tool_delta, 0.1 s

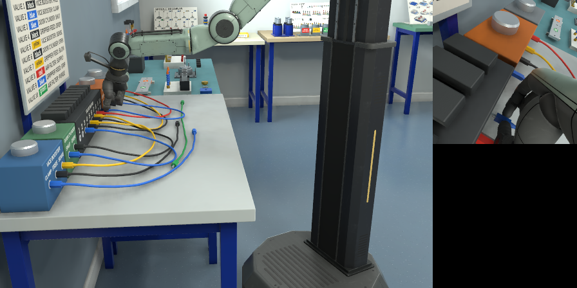R -397 459 1585, -22 95 -24, -10 22 97, 0, tips 22 42 129, 24 68 131, 8 54 76, -14 52 67. Base. Camera 1357, 0 35 94, 100 1 0

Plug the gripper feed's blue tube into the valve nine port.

R503500500500500500499t503514492i503487492m500500499r500500500 B500500500
